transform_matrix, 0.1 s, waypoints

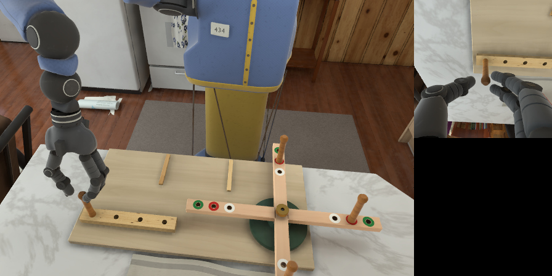R 774 -297 142, 34 2 -94, -6 100 0, 30, tips 0 -27 176, 15 26 178, -15 26 178. Base. Camera 1133 89 764, -68 -13 -72, -19 98 0
matrix: -0.940 -0.056 0.337 0.774 -0.054 0.998 0.015 -0.297 -0.337 -0.004 -0.941 0.142; gripper: 0.030; thumb: 0.000 -0.027 0.176; index: 0.015 0.026 0.178; middle: -0.015 0.026 0.178
base: 0.000 0.000 0.000

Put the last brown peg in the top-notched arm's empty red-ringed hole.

matrix: -0.941 -0.061 0.333 0.777 -0.057 0.998 0.022 -0.298 -0.334 0.002 -0.943 0.134; gripper: 0.015; thumb: 0.000 -0.020 0.176; index: 0.015 0.020 0.178; middle: -0.015 0.020 0.178
